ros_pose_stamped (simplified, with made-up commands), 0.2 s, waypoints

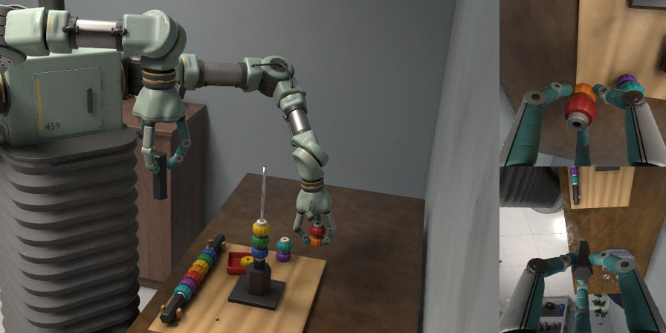R 524 23 464, 0 0 -100, 99 12 0, 21, tips 0 -19 146, 17 9 146, -16 8 147. L 400 557 100, 5 15 -99, -27 -95 -16, 38, tips 0 26 147, 23 -13 147, -24 -14 147. Base. Camera 1537 -499 925, -75 54 -38, 57 82 5
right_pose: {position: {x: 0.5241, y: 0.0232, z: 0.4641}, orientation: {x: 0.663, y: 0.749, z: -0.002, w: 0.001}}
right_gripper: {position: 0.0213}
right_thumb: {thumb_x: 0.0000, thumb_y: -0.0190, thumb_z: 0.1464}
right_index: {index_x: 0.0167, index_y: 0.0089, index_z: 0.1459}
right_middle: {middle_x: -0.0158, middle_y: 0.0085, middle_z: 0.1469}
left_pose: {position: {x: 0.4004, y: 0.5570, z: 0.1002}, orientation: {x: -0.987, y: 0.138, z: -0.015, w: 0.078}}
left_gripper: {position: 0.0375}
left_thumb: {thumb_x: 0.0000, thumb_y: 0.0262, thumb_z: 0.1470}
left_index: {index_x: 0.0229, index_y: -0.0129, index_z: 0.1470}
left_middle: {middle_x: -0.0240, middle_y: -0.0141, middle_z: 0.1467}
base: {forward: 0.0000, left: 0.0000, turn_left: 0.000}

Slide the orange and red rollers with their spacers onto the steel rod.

right_pose: {position: {x: 0.5241, y: 0.0232, z: 0.4642}, orientation: {x: 0.663, y: 0.749, z: -0.002, w: 0.001}}
right_gripper: {position: 0.0063}
right_thumb: {thumb_x: 0.0000, thumb_y: -0.0096, thumb_z: 0.1425}
right_index: {index_x: 0.0066, index_y: 0.0022, index_z: 0.1409}
right_middle: {middle_x: -0.0066, middle_y: 0.0014, middle_z: 0.1424}
left_pose: {position: {x: 0.3993, y: 0.5561, z: 0.1654}, orientation: {x: -0.986, y: 0.147, z: -0.012, w: 0.080}}
left_gripper: {position: 0.0231}
left_thumb: {thumb_x: 0.0000, thumb_y: 0.0223, thumb_z: 0.1456}
left_index: {index_x: 0.0181, index_y: -0.0103, index_z: 0.1454}
left_middle: {middle_x: -0.0187, middle_y: -0.0104, middle_z: 0.1453}
base: {forward: 0.0000, left: -0.0001, turn_left: 0.000}
